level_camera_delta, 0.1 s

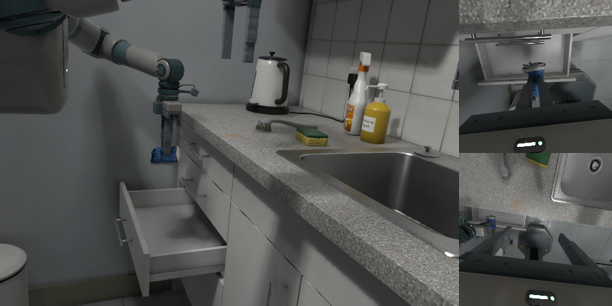R 19 26 983, 0 100 0, 37 0 -93, 128. L -180 353 1230, -1 100 0, 46 0 -89, 14. Camera 1168, 2 27 96, 100 -9 0

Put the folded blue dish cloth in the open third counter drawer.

R500500500500500500500 L499573500501506499493
